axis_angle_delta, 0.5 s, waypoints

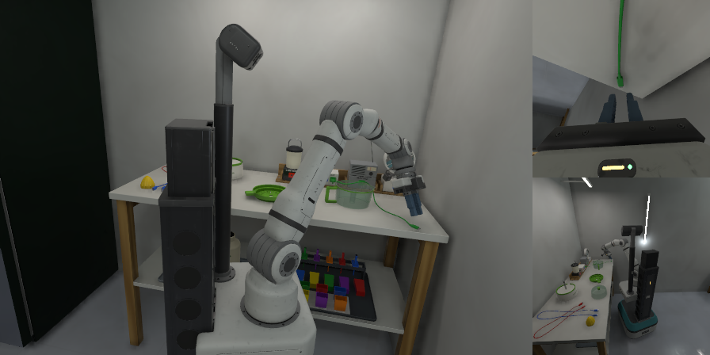R 582 203 58, 19 -46 -87, 92 38 0, 19. Base. Camera -70 -689 452, 13 95 -30, 99 -12 6

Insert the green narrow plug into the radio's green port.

position: 0.0 0.0 -3.8
base: 0.0 0.0 0.0
